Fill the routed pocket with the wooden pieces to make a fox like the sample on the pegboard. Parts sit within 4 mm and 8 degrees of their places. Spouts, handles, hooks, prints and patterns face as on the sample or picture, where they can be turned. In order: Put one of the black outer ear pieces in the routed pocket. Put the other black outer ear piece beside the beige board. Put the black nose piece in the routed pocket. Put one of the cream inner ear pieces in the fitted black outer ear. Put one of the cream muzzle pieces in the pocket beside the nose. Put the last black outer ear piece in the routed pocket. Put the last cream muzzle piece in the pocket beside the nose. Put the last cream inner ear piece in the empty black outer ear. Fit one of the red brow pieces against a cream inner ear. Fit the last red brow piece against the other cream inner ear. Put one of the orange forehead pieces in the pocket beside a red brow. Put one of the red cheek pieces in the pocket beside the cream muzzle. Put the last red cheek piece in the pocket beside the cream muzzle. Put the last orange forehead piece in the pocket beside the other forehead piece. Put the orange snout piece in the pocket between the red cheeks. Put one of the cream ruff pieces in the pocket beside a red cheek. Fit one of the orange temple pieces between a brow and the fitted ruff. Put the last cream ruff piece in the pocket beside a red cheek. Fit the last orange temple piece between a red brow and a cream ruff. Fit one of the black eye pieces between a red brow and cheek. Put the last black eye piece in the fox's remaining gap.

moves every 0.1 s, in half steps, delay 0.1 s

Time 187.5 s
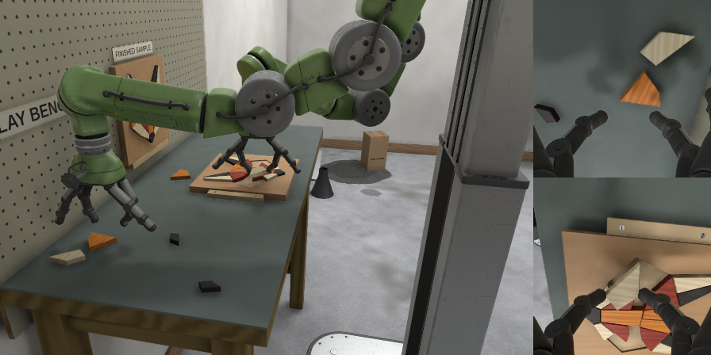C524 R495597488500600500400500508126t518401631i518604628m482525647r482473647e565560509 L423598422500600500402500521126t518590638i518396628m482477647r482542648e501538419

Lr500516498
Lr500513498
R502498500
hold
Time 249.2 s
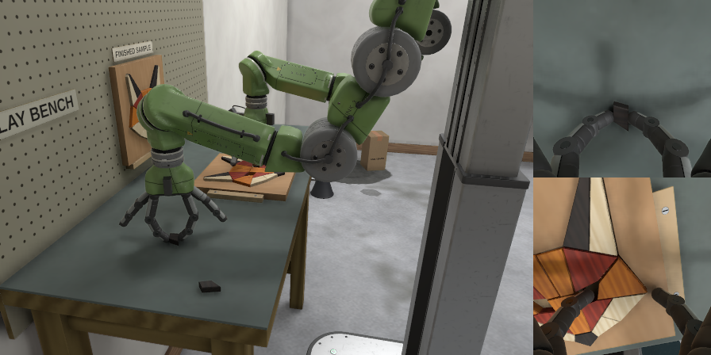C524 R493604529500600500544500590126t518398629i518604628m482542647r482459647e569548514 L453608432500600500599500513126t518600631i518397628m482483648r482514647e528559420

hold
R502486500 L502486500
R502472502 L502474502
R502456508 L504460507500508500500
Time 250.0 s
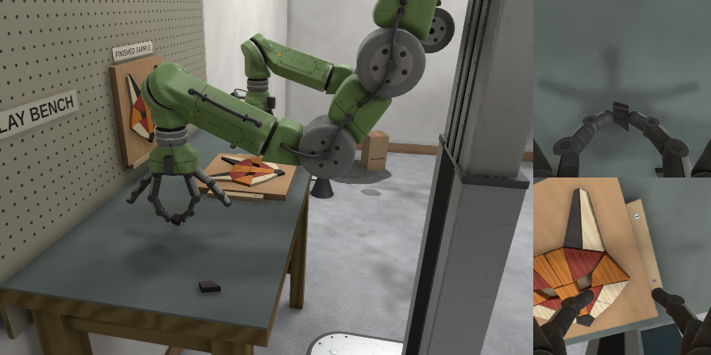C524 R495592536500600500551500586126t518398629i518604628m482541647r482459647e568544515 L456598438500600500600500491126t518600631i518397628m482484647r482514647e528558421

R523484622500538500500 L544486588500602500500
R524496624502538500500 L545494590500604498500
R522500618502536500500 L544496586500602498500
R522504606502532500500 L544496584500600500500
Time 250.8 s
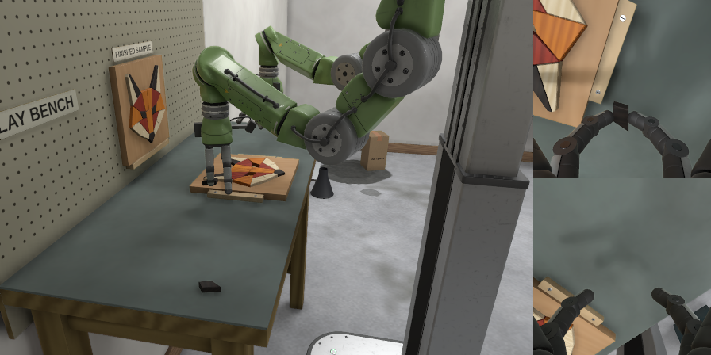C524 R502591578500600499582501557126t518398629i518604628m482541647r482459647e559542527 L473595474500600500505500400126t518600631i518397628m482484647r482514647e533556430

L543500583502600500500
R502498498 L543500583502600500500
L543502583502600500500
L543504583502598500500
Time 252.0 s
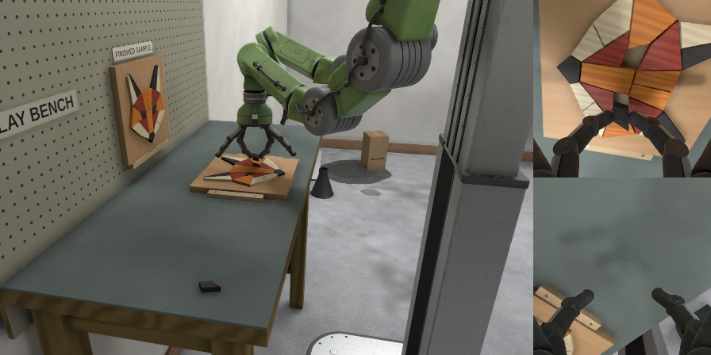C524 R503591579500600500583500555126t518398629i518604628m482541647r482459647e559542528 L493597514500600500400500500126t518600631i518397628m482484647r482514647e533549449

hold
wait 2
L501500496
R499498496 L501500494
hold
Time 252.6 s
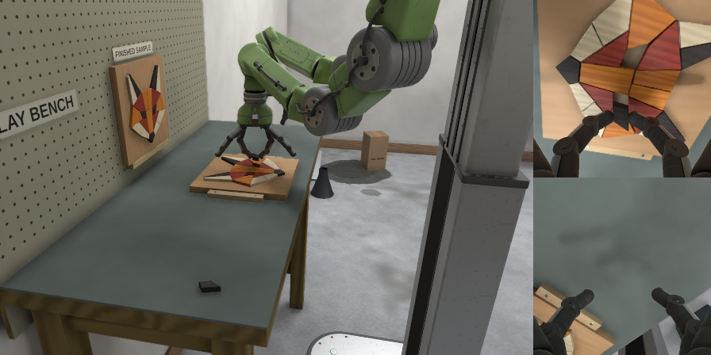C524 R503591579500600500583500555126t518398629i518604628m482541647r482459647e559542528 L493597513500600500400500501126t518600631i518397628m482484647r482514647e533549449

R501498496
hold
hold
L502506498502502500500
L502514498502504500500
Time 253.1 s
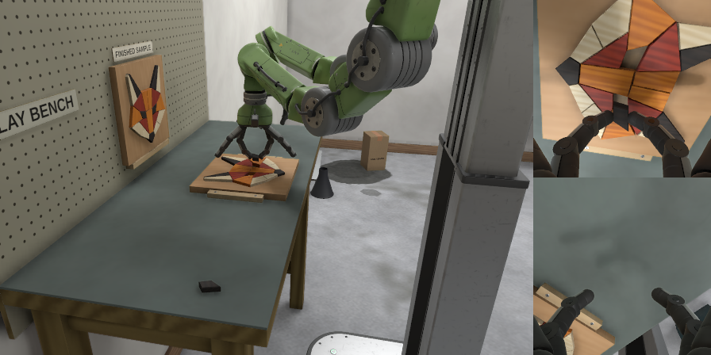C524 R502591579500600500583500555126t518398629i518604628m482541647r482459647e559542528 L493597513500600500400500501126t518600631i518397628m482484647r482514647e533549449

L502516498
L502512498
L502510498
L502508498
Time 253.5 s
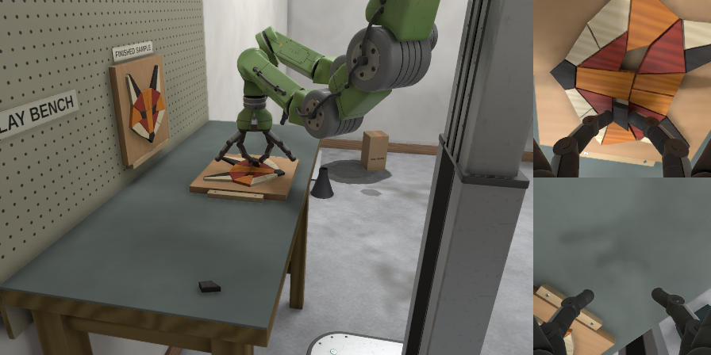C524 R502591579500600500583500555126t518398629i518604628m482541647r482459647e559542528 L493601513500600500400500502126t518600631i518397628m482484647r482514647e533550448

L502504498
L502504498
hold
hold
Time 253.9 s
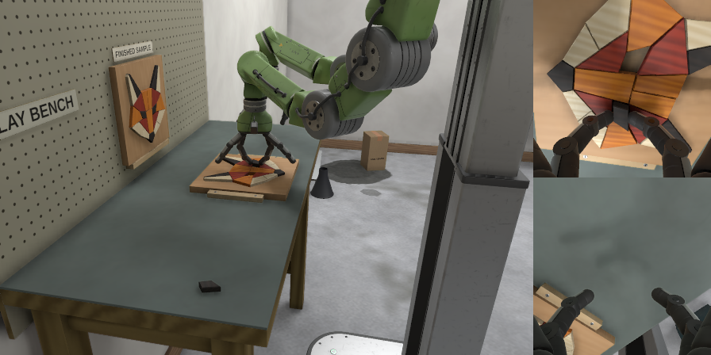C524 R502591579500600500583500555126t518398629i518604628m482541647r482459647e559542528 L493602513500600500400500502126t518600631i518397628m482484647r482514647e533550448

Lr500498500
Lm500505498r500497500
Lm500496500r500504500
Lm500496500
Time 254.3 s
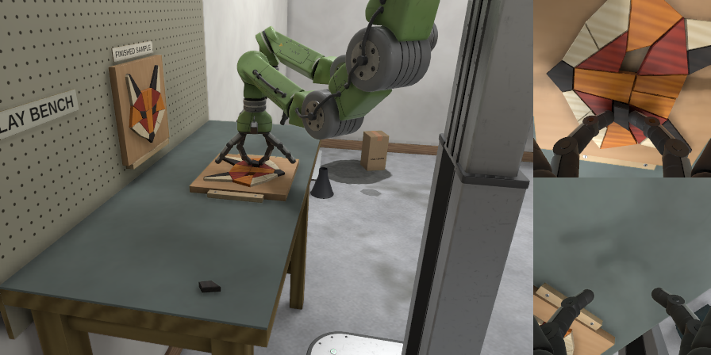C524 R502591579500600500583500555126t518398629i518604628m482541647r482459647e559542528 L493602513500600500400500502126t518600631i518397628m482484647r482515647e533550448

Lm500496500
Lm500495500r500503499
Lr500502500
Lm500496501r500501500
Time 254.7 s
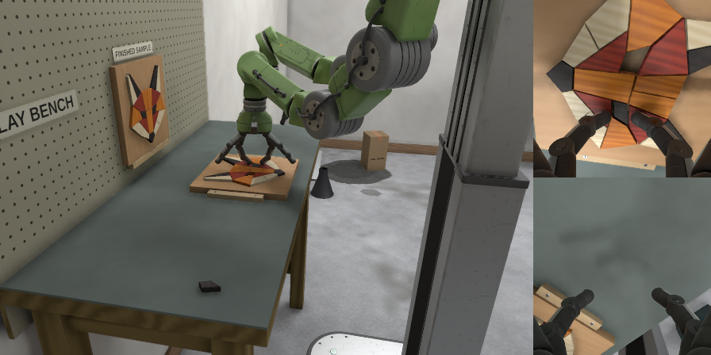C524 R502591579500600500583500555126t518398629i518604628m482541647r482459647e559542528 L493602513500600500400500502126t518600631i518397628m482479647r482519646e533550448

Lm500499501
Lm500503501
hold
hold
L502494498t500502498m500504500
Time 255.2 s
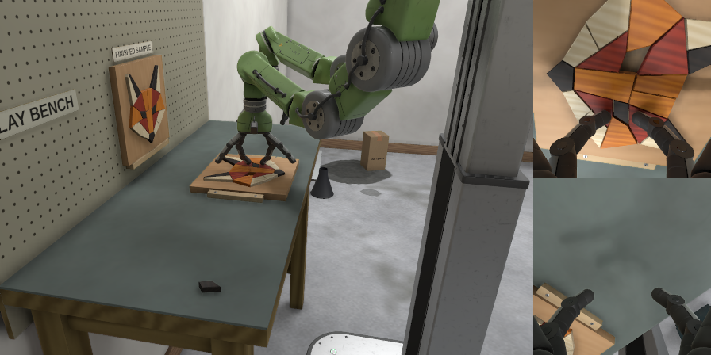C524 R503591579500600500583500555126t518398629i518604628m482541647r482459647e559542528 L493602513500600500400500502126t518600631i518397628m482481648r482519647e533550448

L502488498
L502480491500496500500m500500499
L499476478500492500500m500497499
L495478440500476500500m500496499
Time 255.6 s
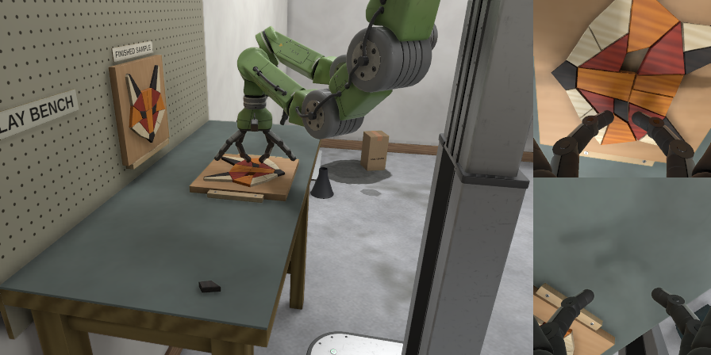C524 R502591579500600500583500555126t518398629i518604628m482541647r482459647e559542528 L493599512500600500400500500126t518602629i518397628m482483647r482519647e533550448

L492482401500462500500
L489488371500450500500m500498500
L487490361498444500500
L487496359498444498500
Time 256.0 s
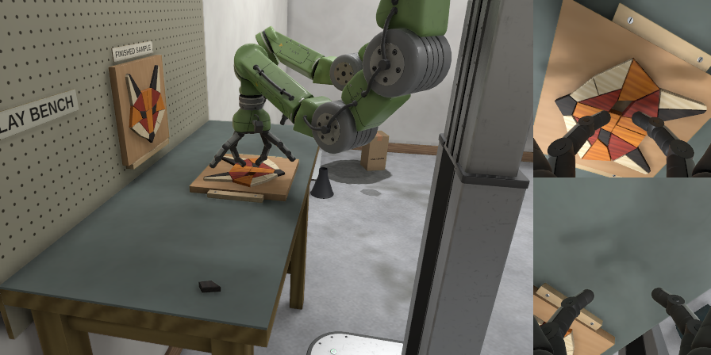C524 R502591579500600500583500555126t518398629i518604628m482541647r482459647e559542528 L491596492500600501404500473126t518602629i518397628m482479647r482519647e538553436

L488498365498446498500
L487500368498446498500
L489500369498446500500
L489500367498446500500
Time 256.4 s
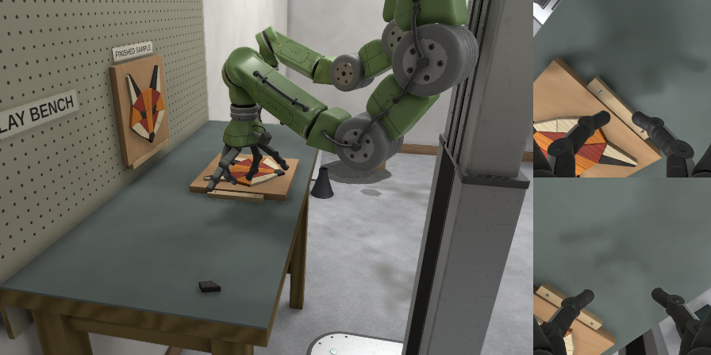C524 R502591579500600500583500555126t518398629i518604628m482541647r482459647e559542528 L488595465500600501421501439126t518602629i518397628m482479647r482519647e546555422

L489502367498446500500
L487504368498446498500
L488504365496446499500
L488504365496446501500
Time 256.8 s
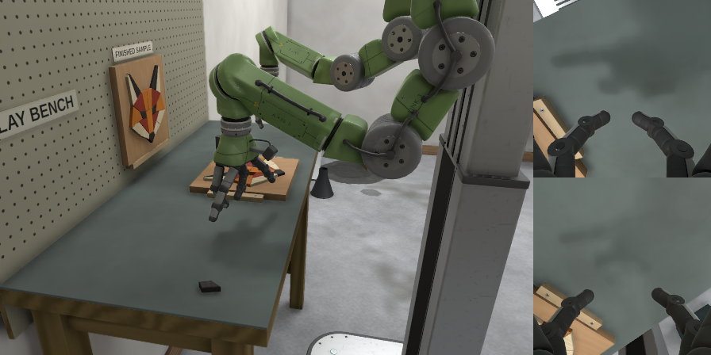C524 R503591579500600500583500555126t518398629i518604628m482541647r482459647e559542528 L485596438500600502449501414126t518602629i518397628m482479647r482519647e555556416

L489506367498446500500e509496504
L487506368498446500500e495498505
L487506370498448500500e482500504
L489508379496452499500e475504499
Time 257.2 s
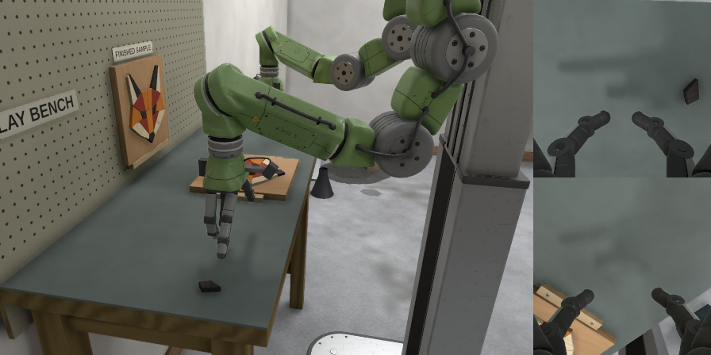C524 R502591579500600500583500555126t518398629i518604628m482541647r482459647e559542528 L482597412500600501485501401126t518602629i518397628m482479647r482519647e557555416

L491508395496458499500e472504494
L495506421498468500500e476502493
L496504448498478500500
L498500474
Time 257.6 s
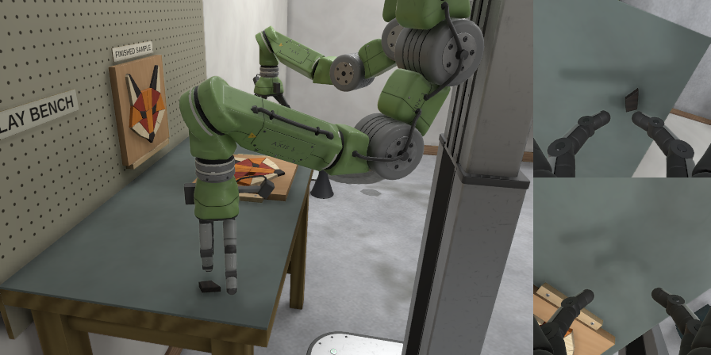C524 R502591579500600500583500555126t518398629i518604628m482541647r482459647e559542528 L481598393500600501511501401126t518602629i518397628m482479647r482519647e552556416

L502500489
L502498498
hold
hold
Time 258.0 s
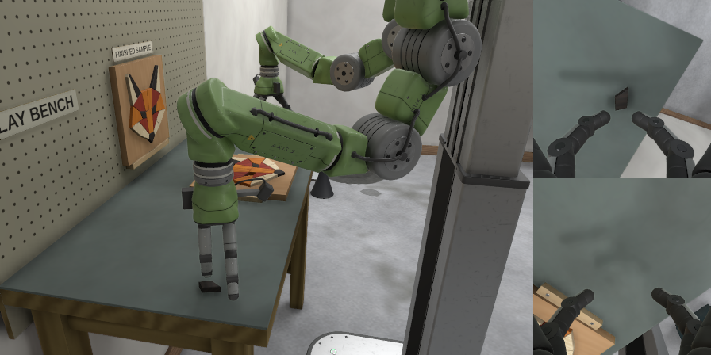C524 R502591579500600500583500555126t518398629i518604628m482541647r482459647e559542528 L480598391500600500514500401126t518602629i518397628m482479647r482519647e550556415

hold
L502500500
L502500502
hold
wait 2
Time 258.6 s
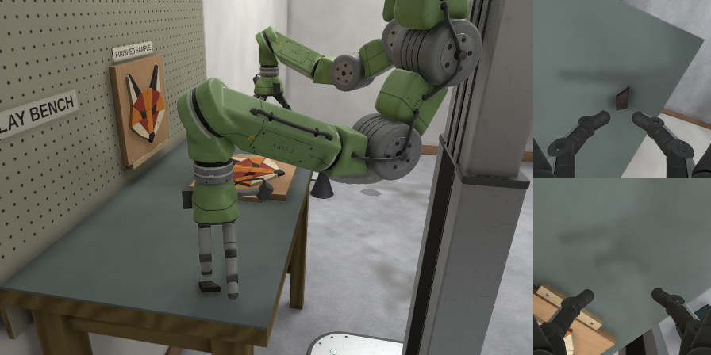C524 R502591579500600500583500555126t518398629i518604628m482541647r482459647e559542528 L480598391500600500514500401126t518602629i518397628m482479647r482519647e551556415

Lm500498500r500503500
hold
Lr500503500
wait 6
L502514500t500497503i500500501
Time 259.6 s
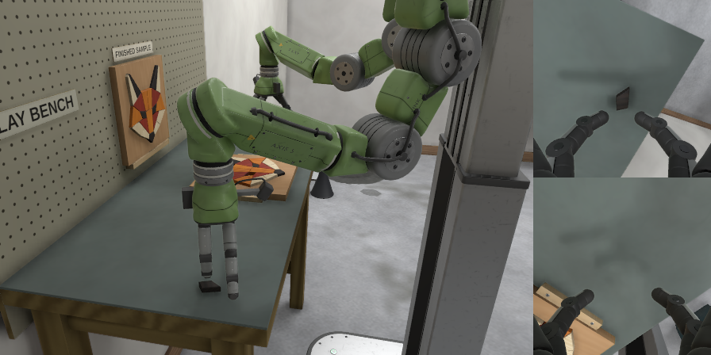C524 R502591579500600500583500555126t518398629i518604628m482541647r482459647e559542528 L480598391500600500514500401126t518602629i518397628m482477647r482523647e551556415

L502530498
L500540498i500499500
L500538500t500500501
L502530500t500501499i500499499
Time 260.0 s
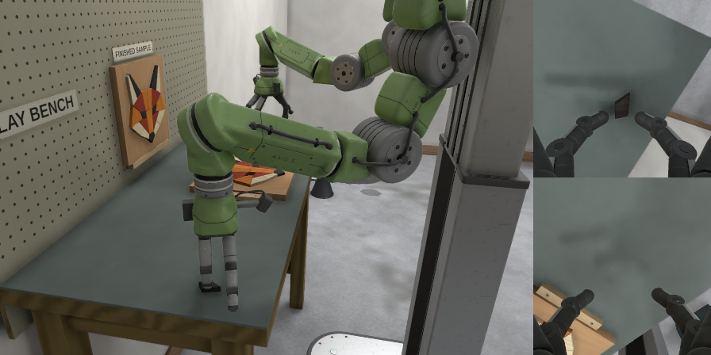C524 R502591579500600500583500555126t518398629i518604628m482541647r482459647e559542528 L480605391500600500514500401126t518599632i518396628m482477647r482523647e551558415

L502518500t500503497i500498498
Lt500505496i500498498
Lt500502498
Lt500501499i500498498
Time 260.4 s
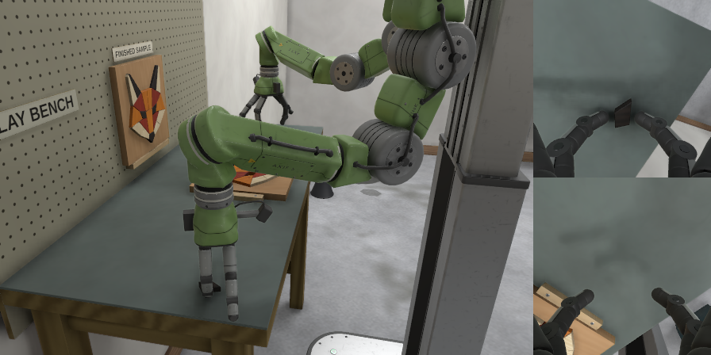C524 R502591579500600500583500555126t518398629i518604628m482541647r482459647e559542528 L480608391500600500514500401126t518603628i518396628m482477647r482523647e552559416

Lt500501499
L502500500t500501499m500502500r500498500
Li500498498m500502501r500498501
Lm500502501r500498501
Li500498498m500502501r500498501
Li500499499m500504500r500496500
hold
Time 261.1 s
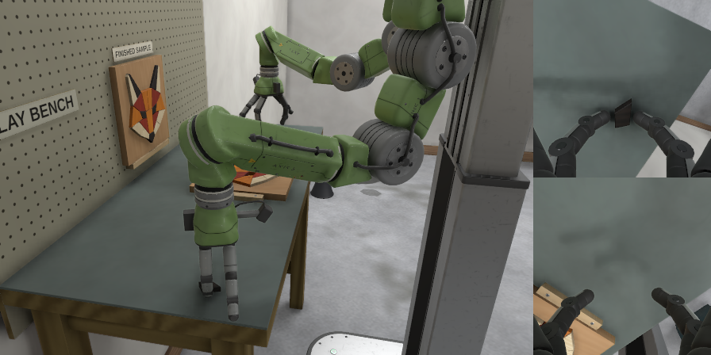C524 R502591579500600500583500555126t518398629i518604628m482541647r482459647e559542528 L480608391500600500514500401126t518604628i518394626m482479648r482521648e552559416

Lm500504499r500496499
Lt500499501m500504499r500496499
Lm500504499r500496499
Lm500504500r500496500
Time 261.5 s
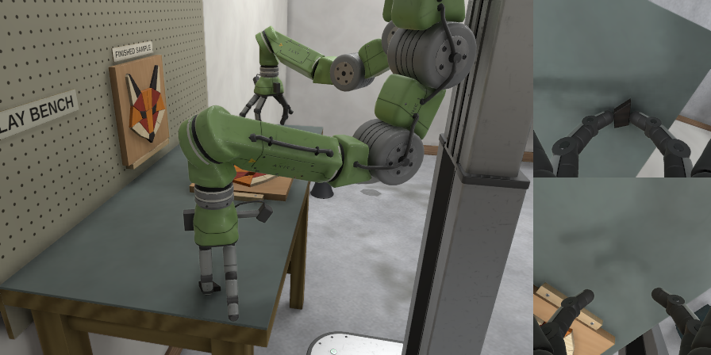C524 R502591579500600500583500555126t518398629i518604628m482541647r482459647e559542528 L480608391500600500514500401126t518603628i518393625m482484647r482516647e552559416

hold
hold
Lm500505499r500495499
Lm500506498r500494498
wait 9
L502488500t500501499m500504498r500496498
L502476500m500505498r500495498
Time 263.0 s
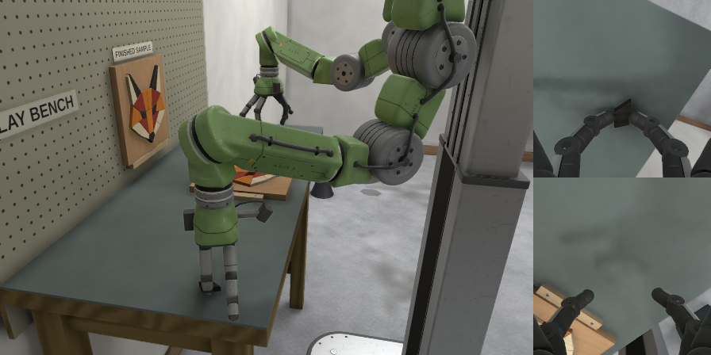C524 R502591579500600500583500555126t518398629i518604628m482541647r482459647e559542528 L480608391500600500514500401126t518603629i518393625m482485648r482515648e552559416

L502462508500504500500m500506498r500494498
L504454520500512500500m500507498r500493498
L505456550500530500500
L508466582500546500500
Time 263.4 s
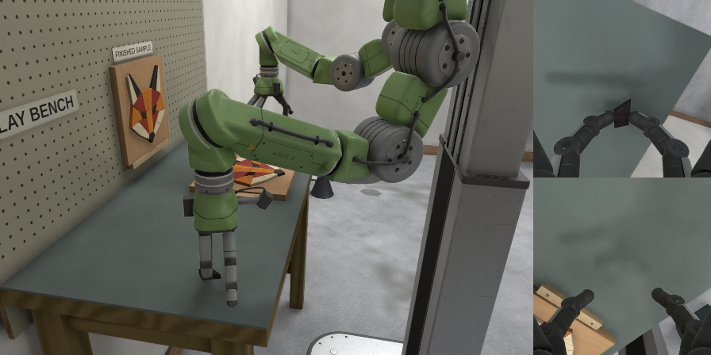C524 R502591579500600500583500555126t518398629i518604628m482541647r482459647e559542528 L480601393500600500510500401126t518604628i518393625m482485647r482515647e552557416

L510478606500560500500
L510486617502566500500
L510492619502568500500
L510496617502566500500
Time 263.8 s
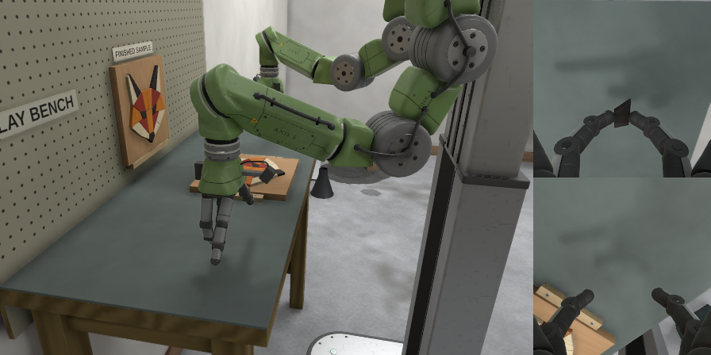C524 R503591579500600500583500555126t518398629i518604628m482541647r482459647e559542528 L482596412500600499472499404126t518604628i518393625m482485647r482515647e556555416

L509500615502566500500
L509500613502566500500
L509498613502566500500
L509498615502564500500
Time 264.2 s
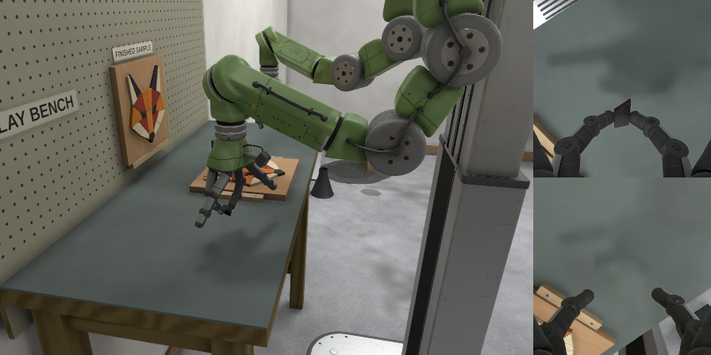C524 R502591579500600500583500555126t518398629i518604628m482541647r482459647e559542528 L484595436500600499432499427126t518604628i518393625m482485647r482515647e555554416

L509500615504564499500
L509502615504566499500
L509502613502566500500
L509502613502564500500
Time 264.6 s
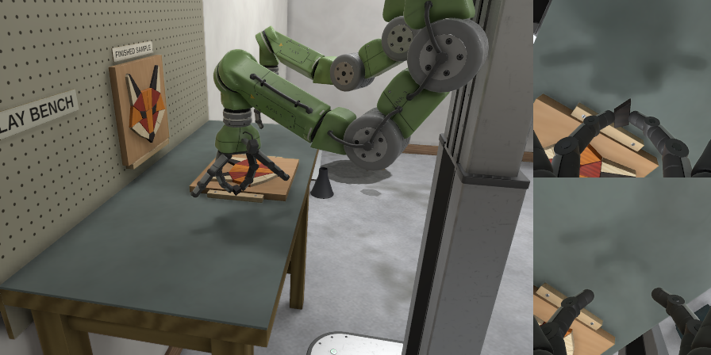C524 R502591579500600500583500555126t518398629i518604628m482541647r482459647e559542528 L485596460500600499406500465126t518604628i518393625m482485647r482515647e548554420

L509502613502564500500
L509502613502564500500
L509502603504560499500
L508502588504552501500
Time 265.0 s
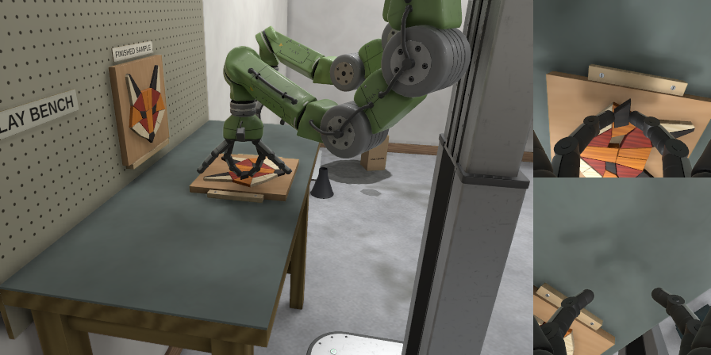C524 R502591579500600500583500555126t518398629i518604628m482541647r482459647e559542528 L487596483500600498401500510126t518604628i518393625m482485647r482515647e540552430

L504502565504538501500
L503502542502524500500
L502500520502512500500
hold
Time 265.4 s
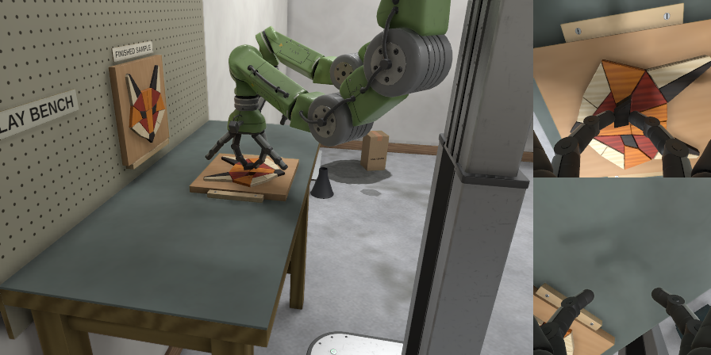C524 R502591579500600500583500555126t518398629i518604628m482541647r482459647e559542528 L488597497500600499408500538126t518604628i518393625m482485647r482515647e536550439

hold
hold
hold
L500508498500498500500
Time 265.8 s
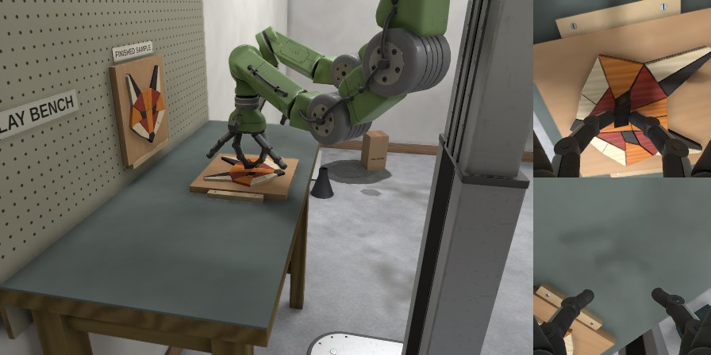C524 R502591579500600500583500555126t518398629i518604628m482541647r482459647e559542528 L488597498500600500408500540126t518604628i518393625m482485647r482515647e535550439

L499516496500496500500
L499518496
L500512498
L502510498
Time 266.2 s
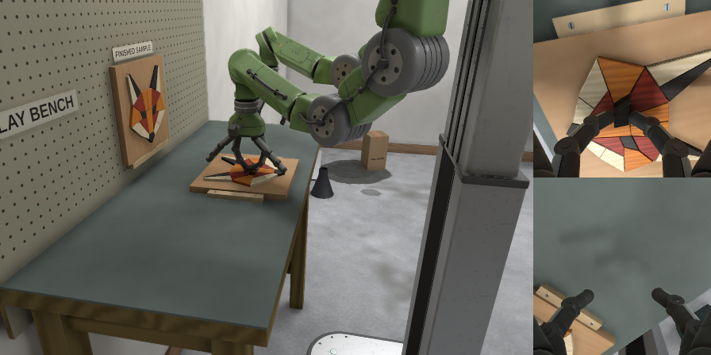C524 R502591579500600500583500555126t518398629i518604628m482541647r482459647e559542528 L488600498500600500408500538126t518604628i518393625m482485647r482515647e535551439

L502506498
L502504498
L502504498
hold
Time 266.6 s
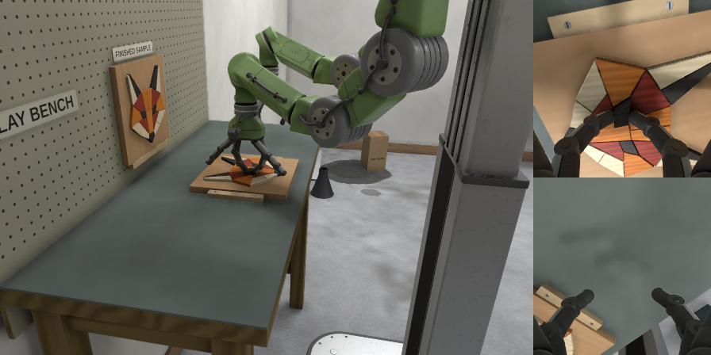C524 R502591579500600500583500555126t518398629i518604628m482541647r482459647e559542528 L488601498500600500408500538126t518604628i518393625m482485647r482515647e536551439

hold
Lm500503499
hold
hold
Lr500495498
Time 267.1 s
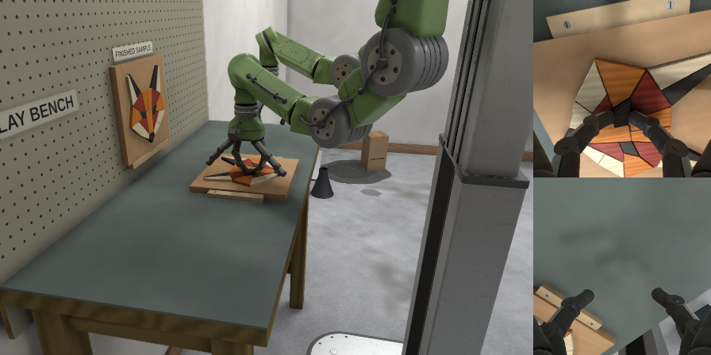C524 R502591579500600500583500555126t518398629i518604628m482541647r482459647e559542528 L488602498500600500408500538126t518604628i518393625m482484647r482515647e536551439

Lr500496499
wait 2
Lm500496500r500503500
Lm500497499
Lm500497499r500503499
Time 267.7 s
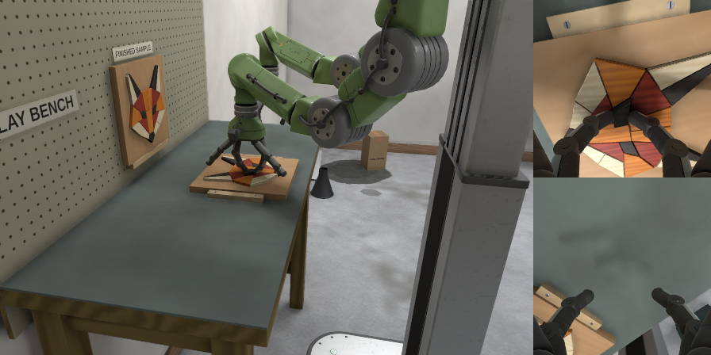C524 R503591579500600500583500555126t518398629i518604628m482541647r482459647e559542528 L488602498500600500408500538126t518604628i518393625m482483647r482515647e536551438

L502500498m500496500r500503500
Lm500499500r500504500
Lm500500501r500503501
Lm500502501r500503501
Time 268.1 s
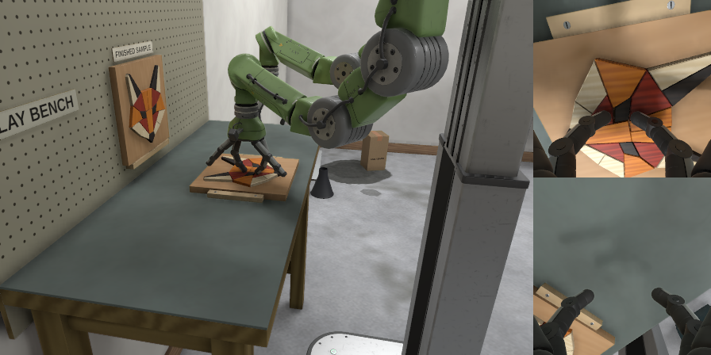C524 R502591579500600500583500555126t518398629i518604628m482541647r482459647e559542528 L488602498500600500408500538126t518604628i518393625m482480647r482519647e536551438

Lr500501501
Lr500499501
Lm500501501r500498501
Lm500500501r500497500
Lm500499500r500497500
L502500498t500498501i500502502m500498499r500497499
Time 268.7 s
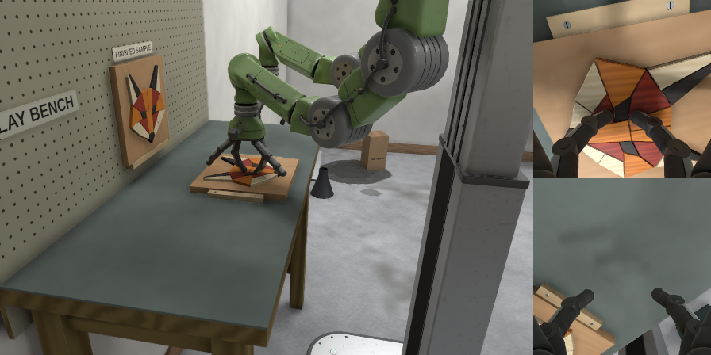C524 R502591579500600500583500555126t518398629i518604628m482541647r482459647e559542528 L488602498500600500408500538126t518604628i518393625m482482648r482518648e536551438

L502490498m500497499r500500499
L501476496t500498501i500502502r500502499
L498462490500498502500t500498502i500502502m500499500r500503500
L491454477500494502500
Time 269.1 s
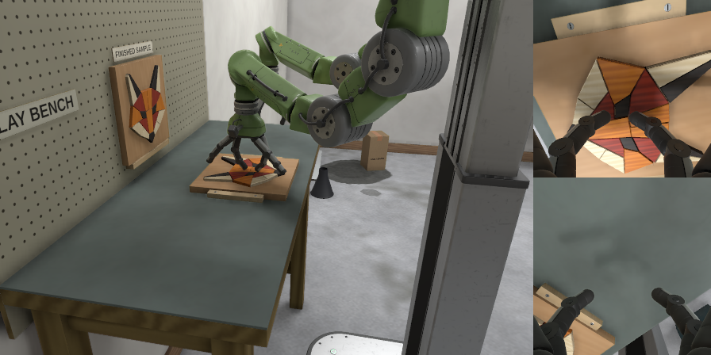C524 R502591579500600500583500555126t518398629i518604628m482541647r482459647e559542528 L488599498500600500408500538126t518601629i518395627m482479647r482517647e535551439

L473456445500482500500t500499501i500501501r500502500
L451462409500470498500t500501499
L436476379500462500500
L429488368500458500500
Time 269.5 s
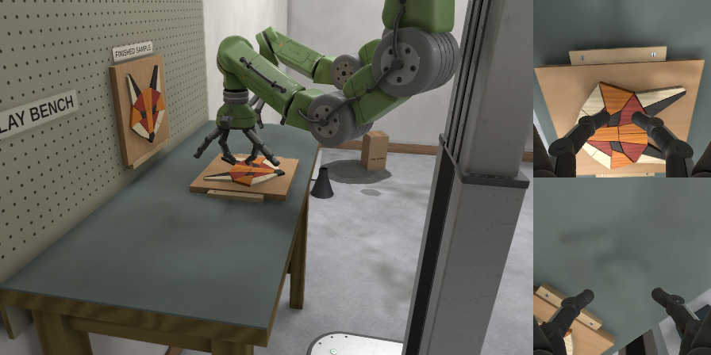C524 R503591579500600500583500555126t518398629i518604628m482541647r482459647e559542528 L481590485500600501403500524126t518601630i518396628m482479647r482519647e535549435

L429496366498458500500
L433500374498460500500
L439504385498464500500
L447506401498468500500
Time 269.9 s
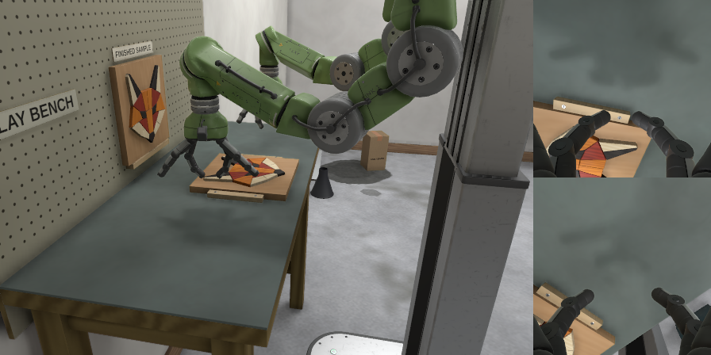C524 R502591579500600500583500555126t518398629i518604628m482541647r482459647e559542528 L467590459500600501400500495126t518602629i518396628m482479647r482519647e534549427

L463506426498476500500
L476504450498484500500
L488500476i500500499m500499499
hold
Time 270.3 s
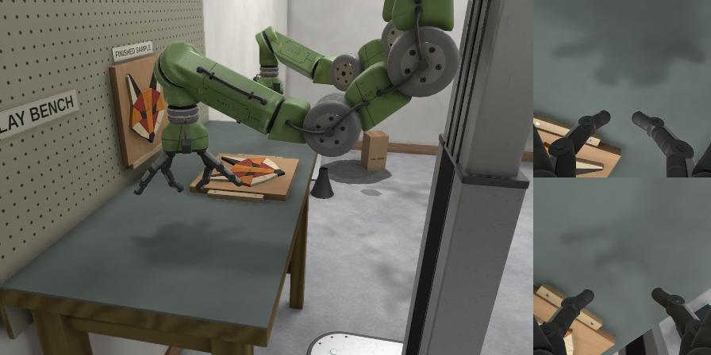C524 R502591579500600500583500555126t518398629i518604628m482541647r482459647e559542528 L459591445500600501402500480126t518602629i518396628m482479647r482519647e530549423

L502500498i500500499
hold
hold
Li500499500
hold
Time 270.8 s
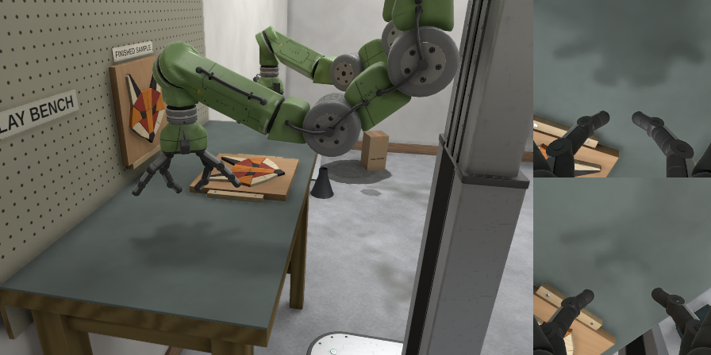C524 R502591579500600500583500555126t518398629i518604628m482541647r482459647e559542528 L459591445500600500402500480126t518602629i518398628m482479646r482519647e530549423

L502498500
hold
hold
hold
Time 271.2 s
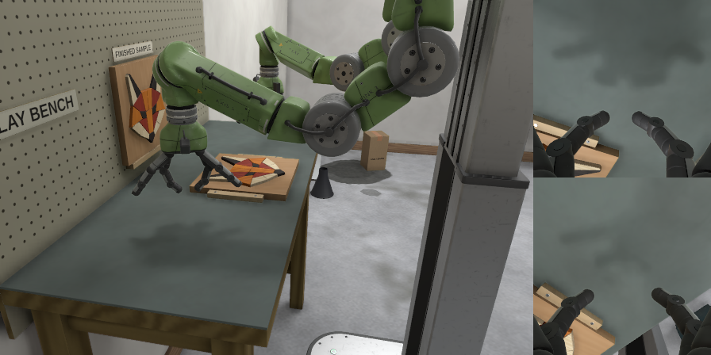C524 R502591579500600500583500555126t518398629i518604628m482541647r482459647e559542528 L459591445500600500402500480126t518602629i518396628m482479646r482519647e530549423

hold
hold
hold
hold
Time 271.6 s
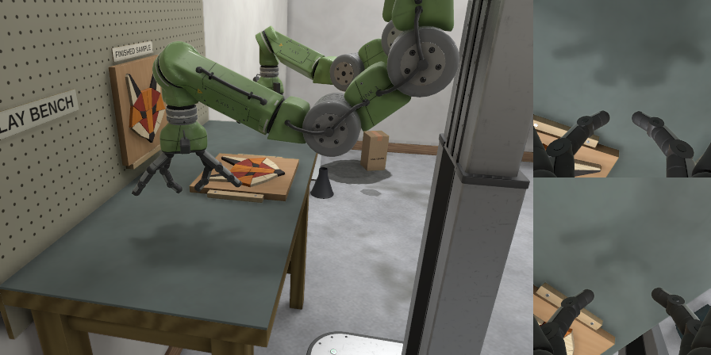C524 R502591579500600500583500555126t518398629i518604628m482541647r482459647e559542528 L459591445500600500402500480126t518602629i518396628m482479646r482519647e530549423

done
